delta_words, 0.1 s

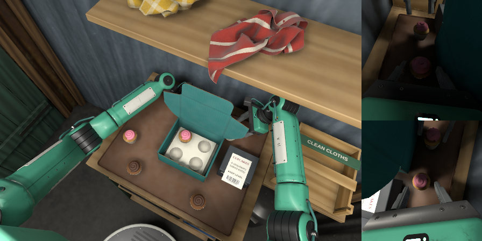R 246 811 404, -45 89 5, 8 -1 100, 63. L 86 860 476, 67 59 -45, -56 0 -83, 74. Base. Camera 901, 1 88 47, 100 -1 0

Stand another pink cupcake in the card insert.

R right 0 L right 3 down 3 near 2 tipaway 0 B500500500
